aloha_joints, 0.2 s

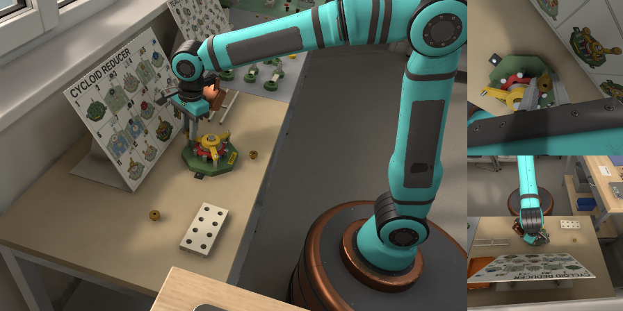R joints -2 9 106 0 65 125, 721 17 802, 0 0 -100, 83 -56 0, 24. Camera 461 851 1465, 11 -76 -64, -97 -23 10
[-0.027, 0.165, 1.842, -0.003, 1.135, 2.188, 0.22]

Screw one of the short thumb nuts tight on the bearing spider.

[-0.027, 0.166, 1.843, -0.001, 1.129, 2.410, 0.00]
